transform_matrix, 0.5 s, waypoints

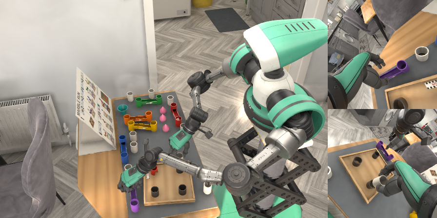R 438 17 837, 1 -1 -100, 94 34 1, 27, tips 16 26 124, 24 66 125, 6 68 125, -10 43 56, -22 41 51. L 667 113 810, 0 0 -100, -100 -1 0, 38, tips 15 -20 124, 24 -73 126, 6 -73 125, -10 -40 66, -21 -39 59. Base. Camera 647 967 1942, -12 -76 -64, -98 19 -4
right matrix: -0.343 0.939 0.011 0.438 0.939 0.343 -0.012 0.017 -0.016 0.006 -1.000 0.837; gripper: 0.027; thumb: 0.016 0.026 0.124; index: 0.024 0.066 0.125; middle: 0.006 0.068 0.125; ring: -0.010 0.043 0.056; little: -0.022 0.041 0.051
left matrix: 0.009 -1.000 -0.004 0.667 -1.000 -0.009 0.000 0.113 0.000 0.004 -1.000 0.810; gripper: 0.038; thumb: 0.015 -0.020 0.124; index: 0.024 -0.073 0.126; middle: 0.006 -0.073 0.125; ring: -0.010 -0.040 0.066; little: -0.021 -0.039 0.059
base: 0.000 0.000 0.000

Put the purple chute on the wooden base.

right matrix: -0.343 0.939 0.012 0.437 0.939 0.343 -0.023 0.018 -0.025 0.004 -1.000 0.814; gripper: 0.011; thumb: 0.017 0.044 0.119; index: 0.023 0.058 0.123; middle: 0.006 0.059 0.122; ring: -0.011 0.042 0.056; little: -0.021 0.041 0.051
left matrix: 0.008 -1.000 0.005 0.668 -1.000 -0.008 -0.005 0.113 0.005 -0.005 -1.000 0.764; gripper: 0.030; thumb: 0.015 -0.025 0.124; index: 0.024 -0.068 0.125; middle: 0.006 -0.068 0.125
